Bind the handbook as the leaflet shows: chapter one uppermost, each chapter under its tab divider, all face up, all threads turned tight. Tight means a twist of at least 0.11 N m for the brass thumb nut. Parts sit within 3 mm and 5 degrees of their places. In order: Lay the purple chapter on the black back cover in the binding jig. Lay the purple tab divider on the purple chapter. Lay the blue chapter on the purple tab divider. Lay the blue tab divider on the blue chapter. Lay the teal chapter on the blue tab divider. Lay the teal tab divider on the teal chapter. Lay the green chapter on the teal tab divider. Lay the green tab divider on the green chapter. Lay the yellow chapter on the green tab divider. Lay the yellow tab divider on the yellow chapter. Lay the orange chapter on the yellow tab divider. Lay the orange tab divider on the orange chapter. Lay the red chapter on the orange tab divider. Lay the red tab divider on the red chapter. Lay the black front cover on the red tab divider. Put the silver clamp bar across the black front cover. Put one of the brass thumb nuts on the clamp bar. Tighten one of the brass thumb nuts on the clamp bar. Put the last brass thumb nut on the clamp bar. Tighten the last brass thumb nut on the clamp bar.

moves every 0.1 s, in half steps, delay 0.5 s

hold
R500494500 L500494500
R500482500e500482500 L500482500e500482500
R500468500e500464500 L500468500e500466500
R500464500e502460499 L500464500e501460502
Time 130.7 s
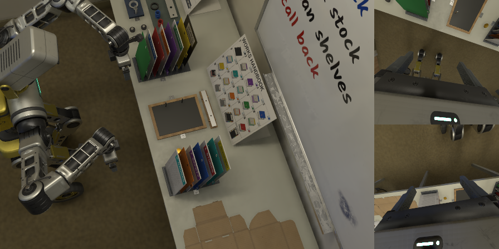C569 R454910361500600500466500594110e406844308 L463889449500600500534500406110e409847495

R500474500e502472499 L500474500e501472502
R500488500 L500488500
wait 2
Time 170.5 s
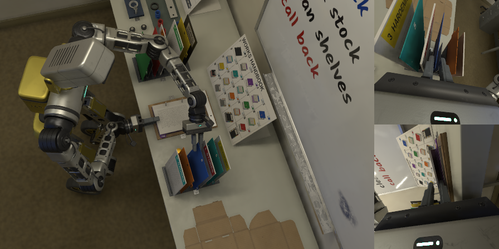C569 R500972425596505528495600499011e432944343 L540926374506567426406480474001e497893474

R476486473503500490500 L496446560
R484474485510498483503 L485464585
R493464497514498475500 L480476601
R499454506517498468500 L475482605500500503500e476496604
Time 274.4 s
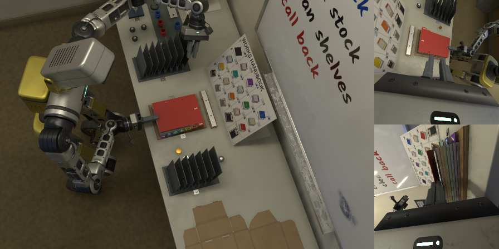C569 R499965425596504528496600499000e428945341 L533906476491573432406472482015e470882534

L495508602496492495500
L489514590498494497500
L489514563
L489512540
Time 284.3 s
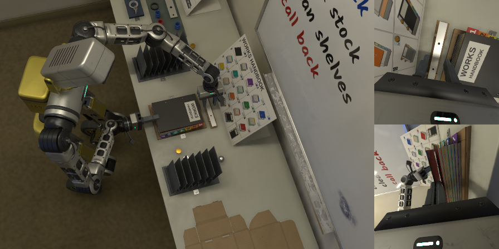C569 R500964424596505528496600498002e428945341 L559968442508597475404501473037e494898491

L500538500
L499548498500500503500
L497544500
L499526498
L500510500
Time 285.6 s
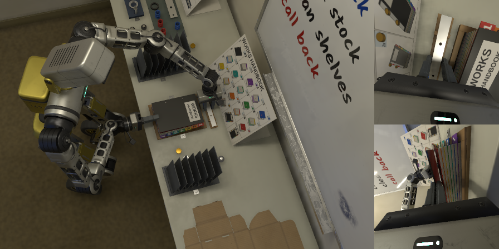C569 R500964424596504528496600499010e428945341 L559978442507597475404499473021e493903486

R471496467 L498430501e507458534
R461480457497498500500 L496420501500492500500
R462462454496492498503 L487438499500482500500
R466452450489478495500 L476462500500462500500
R468446446481462494503 L464482501500446500500
R471448432468450493500e500380367 L454496501501436502500
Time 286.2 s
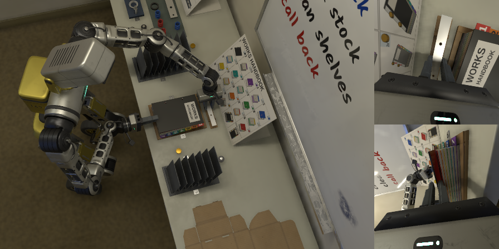C569 R497964421596504528496600499010e426944338 L559971442507597475404500473021e494899490

R472452414456444495505 L452498502500430503500
R479464392446446500500 L452500502498428501500e491488529
R482476380441452503503 L454500501500432500500
R490486394449466505500 L461500501500444500500
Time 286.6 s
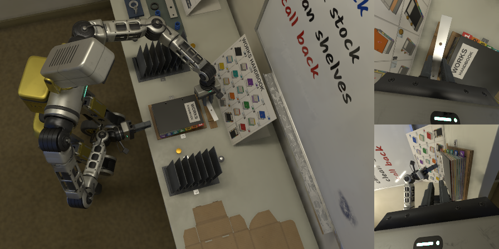C569 R489955410590505542499600490016e423934319 L554962442513597478414500449021e493893500

R498494415460480507500 L471500501498456501500
R503498429467486506500 L475502503498464501500
R502496427469486508504 L474500502501464502500
R501494403461484514500 L465500503501452502500
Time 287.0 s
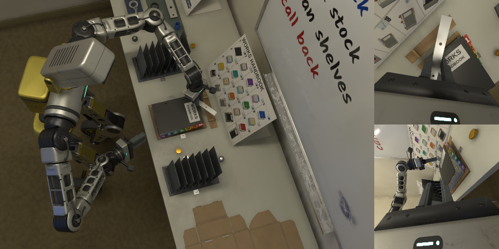C569 R484947389569526568510589456024e415900295 L544961442522597487449500414021e491891506

R502492377451484521504 L457500502500440500500e502500496
R500486367449486525500 L454502504500438500500
R496480369450486529504 L460502502500444500500
R493470374451484531500 L473506500500462500500
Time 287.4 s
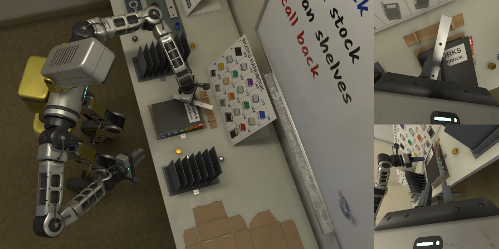C569 R483945372558547567513575436028e405885292 L538961443525597494477500403021e490892507

R491460378452484532505 L487508499500484500500
R484450383452484532500 L496506501
R479440389450484534503
R474432400452484532500 L500500500500498500500
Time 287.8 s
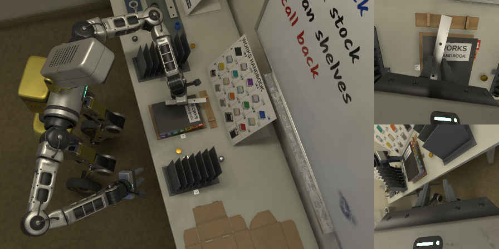C569 R483942345540577550511550414036e397878292 L528962443525597505520500402021e490893506

R473434416457486529500
R481454447471490521500e526496498 L502500499e501500502
R491478477485494511500 Le500500500
L500500500
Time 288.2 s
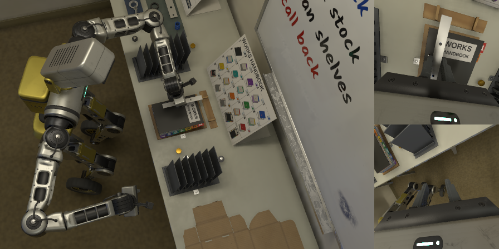C569 R480932320516596522513520403044e401878292 L527963443525597507526500404021e490894506

R500502500
hold
hold
L484502505
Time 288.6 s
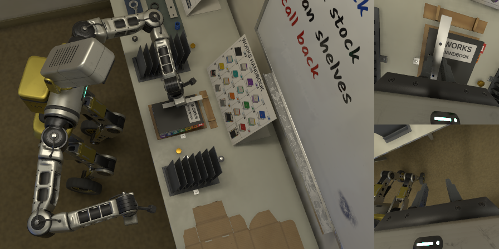C569 R476921307501600500519500402044e406878292 L527963443525597507527500404021e490894506

L468506511
L461508514
L462506513
L471504508
L484504505
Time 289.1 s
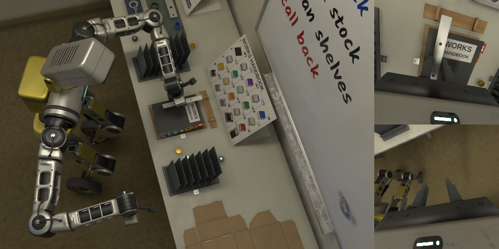C569 R475922307500600500519500402044e406878292 L527963443525597507527500404021e490894506

L491506501
L497510500
L500512500
L501514502
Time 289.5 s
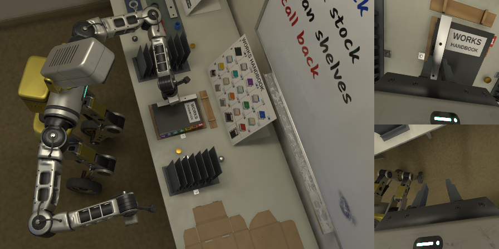C569 R476922307500600500519500402044e406878292 L519964446525597507527500404021e488895510

hold
hold
hold
L500500500500500500515
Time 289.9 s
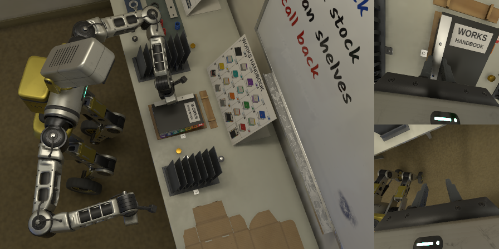C569 R475922307500600500519500402044e406878292 L517966446525597507527500404021e487896510

hold
hold
hold
hold
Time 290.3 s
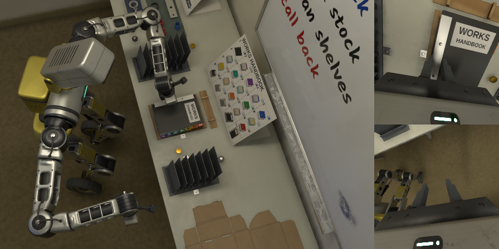C569 R476922307500600500519500402044e406878292 L517967446525597507527500404021e487896510

hold
L501460502501502502500e505474504
L501420504501506502500e504456512
L503394508501514502500e499444523
L505388516501524504503
L506380523502536506500
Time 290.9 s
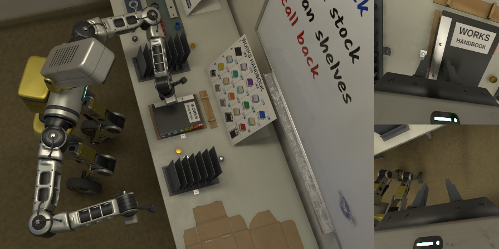C569 R476922307500600500519500402044e406878292 L517967446525597507527500404036e487896510

L508376529503542508500
L510380535503544508500
L512392541503546508500
L516414560503546508500e467462539
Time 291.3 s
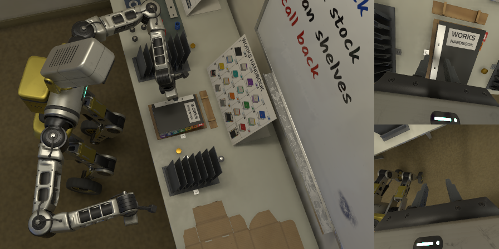C569 R475922307500600500519500402044e406878292 L518947448524597505517501402039e487886515

L522438578504546505503
L529466598502544506500
L532486613502546506500
L534498621501546504500
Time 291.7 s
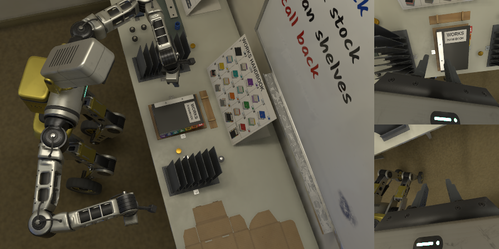C569 R476922307500600500519500402044e406878292 L520922455520598500485503401039e482875522

L535500623500546503500
L535502623500546503500
L535502623500546500503
L535504620500546500500e483496510
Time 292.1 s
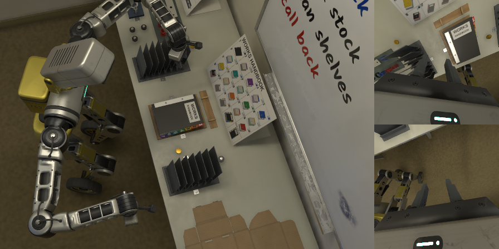C569 R476922307500600500519500402044e406878292 L525913475514599495453502412042e472873532

L533510614498546501500
L529530598497546500500
L522556575499548498500
L515584548498548497500
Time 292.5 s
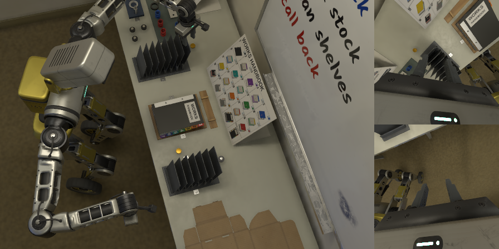C569 R476922307500600500519500402044e406878292 L533913501510599490427500432045e464875538

L507606527496546498503
L503622515496546498500
L503628508496544498500
L502630506498534497500e517538483
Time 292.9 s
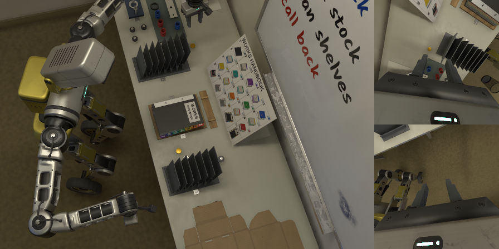C569 R476922307500600500519500402044e406878292 L538919522505599485408498461045e465876538

L501626504498522497500e522540479
L499608506499510498500
R500500500 L501586504
L501548504
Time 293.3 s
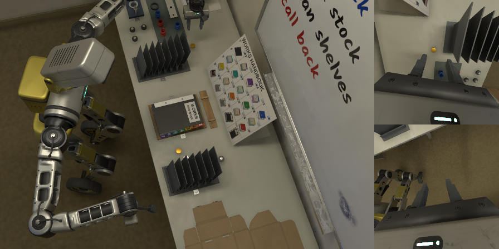C569 R475922307500600500519500402044e406878292 L539944527500598480400499493048e468884536

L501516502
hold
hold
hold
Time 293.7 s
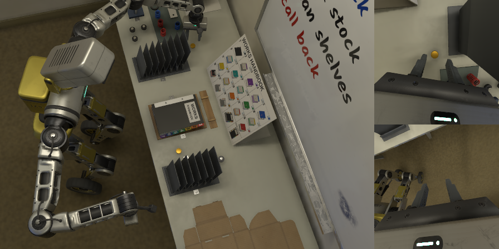C569 R476922307500600500519500402044e406878292 L539967528499598479400499503048e472892531

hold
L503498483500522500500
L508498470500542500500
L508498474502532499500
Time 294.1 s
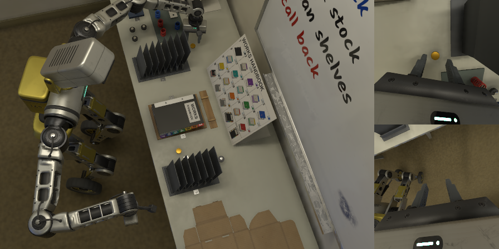C569 R476922307500600500519500402044e406878292 L540969528499598479400500503048e472893531

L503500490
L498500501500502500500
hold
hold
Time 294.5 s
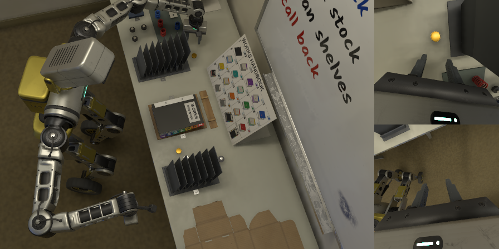C569 R476922307500600500519500402044e406878292 L540969525496598479402500518048e474894529

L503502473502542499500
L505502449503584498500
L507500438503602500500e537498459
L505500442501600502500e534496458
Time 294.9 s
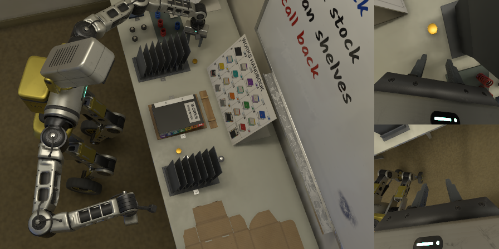C569 R476922307500600500519500402044e406878292 L541969524495598480403500523048e475894528

L506500444498586501500e531500460
L505500449497568502500
L504500468500540503500
L501500487
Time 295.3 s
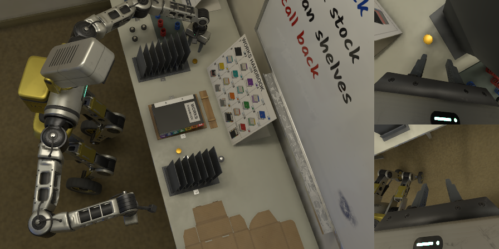C569 R476922307500600500519500402044e406878292 L541969515487598486425500566048e479894523

hold
hold
hold
L500524500
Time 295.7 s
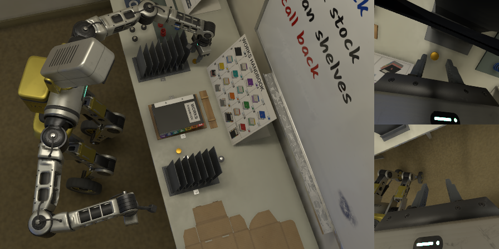C569 R476922307500600500519500402044e406878292 L543969505480598493467500594048e485894516

L498546501
L500548500
L500536500
L500524500
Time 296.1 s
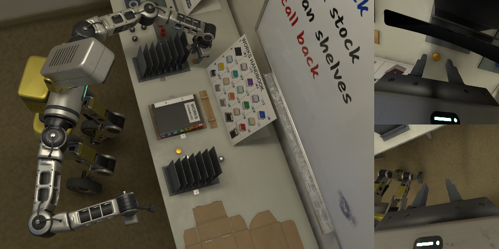C569 R476922307500600500519500402044e406878292 L542969505480598494467499594048e485894516

L501514502
hold
hold
hold
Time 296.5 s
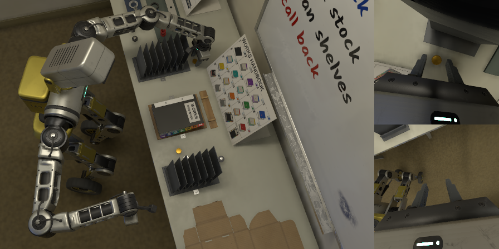C569 R476922307500600500519500402044e406878292 L542978505480598493467500594048e486899511

L500500500
L500500500500500500460
L500500500500500500460
L500500500500500500463
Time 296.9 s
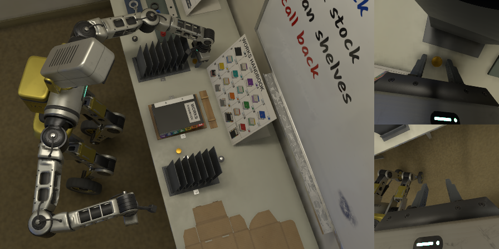C569 R476922307500600500519500402044e406878292 L542980505480598493467500594048e486900510

hold
hold
hold
L500468500
L500434500
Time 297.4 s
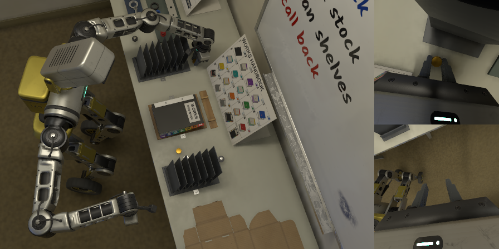C569 R476922307500600500519500402044e406878292 L542980505480598493467500594024e486900510

L500408500
L499398498e489446535
L498386494498496501500e491442531
L495380489498492501500e490446527
L493374483498488501500
L493372480500486500500
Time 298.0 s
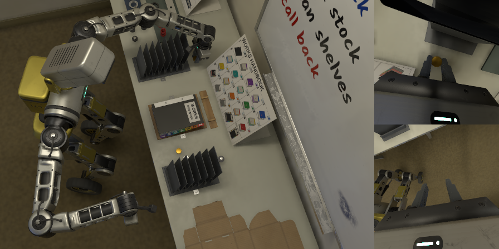C569 R476922307500600500519500402044e406878292 L542968505481598494467500594024e484894516

L494378475500486500500
L491386467501486502500
L484406450500486503500e504462495
L477430430500486500500e504468495
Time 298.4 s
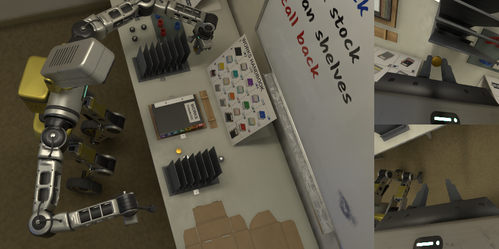C569 R476922307500600500519500402044e406878292 L542943503481598492462500592024e482883523

L470460408500486500500
L465482390498486501500
L460492381498486501500
L459500379498486501500e520498473
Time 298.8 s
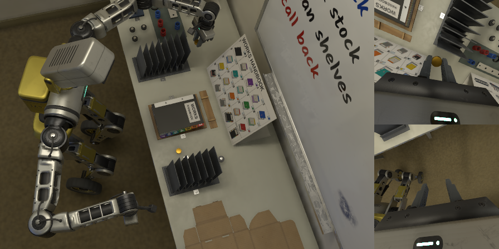C569 R476922307500600500519500402044e406877292 L539919496482598490452500588024e481874523

L461508382498486501500e524498465
L467520393498486501500e525502462
L473544416498486501500
L480570438500486500500
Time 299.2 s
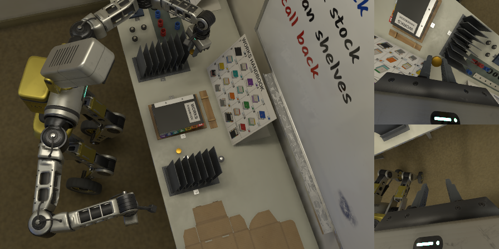C569 R476922307500600500519500402044e406878292 L532913474484598489443500582024e483872521

L487598462499486498500
L493616480497486500500
L499628491498488501500e497554500
L500628493500490500500e498550494
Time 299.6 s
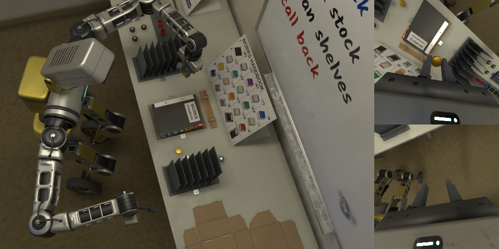C569 R476922307500600500519500402044e406878292 L525918451484598487435500576024e488873513

L498618494500494500500e499544491
L498600497
L499560498
L500522500
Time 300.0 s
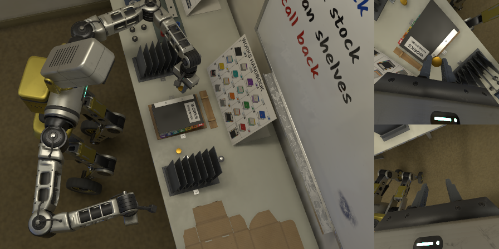C569 R476922308500600500519500402044e406878292 L523941445485598485428500569024e489884512

L502502499
L500500500
hold
hold
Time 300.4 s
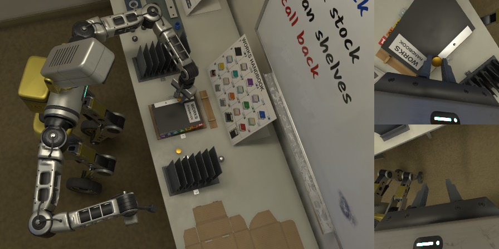C569 R476922307500600500519500402044e406878292 L523962444485598484426500568024e489892510

L511500512
L521502522
L519504523
L515504517
L509504509
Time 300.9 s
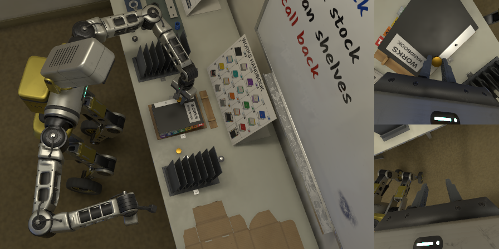C569 R476922307500600500519500402044e406878292 L523962444485598484426500567024e489892509

L504506502
L500512500
L499514498500502500500
L499510498500516500500
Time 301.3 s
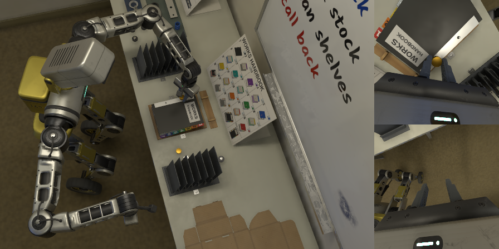C569 R476922307500600500519500402044e406878292 L526963449485598484426500567024e488893510

L500508500500530500500
L500508500500538500500
L498508501502540499500
L498508501502540499500
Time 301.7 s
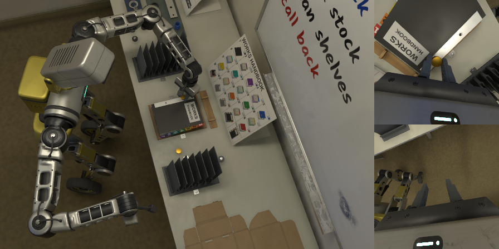C569 R475922307500600500519500402044e406878292 L527965449485598484427500568024e488893510

L498508501500540500500
L498508501500540500500
L498508501500540500500e508494484
L500508503502540499500
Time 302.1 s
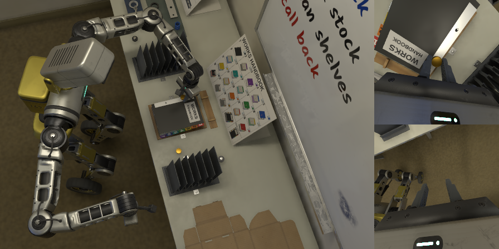C569 R475922307500600500519500402044e406878292 L527965449482598488445500584024e490894507

L500508503502540499500
L500508503500538500500
L500508503501538502500
L500508503503538500500
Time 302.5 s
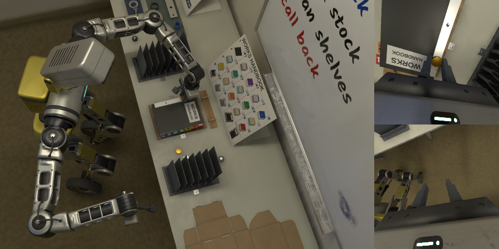C569 R475922307500600500519500402044e406878292 L527965449480598493472501596024e491893504

L500508503502536499500
L500508503500532500500
L498508501500530500500
L498508501502520499500
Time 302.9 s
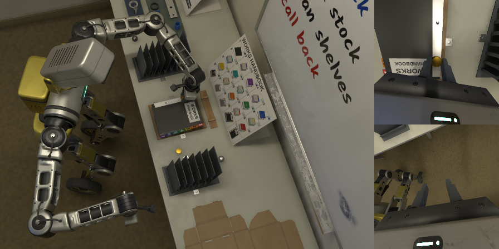C569 R475922307500600500519500402044e406878292 L527965449479598499499501600024e492893501

hold
hold
L498504504
L498500504
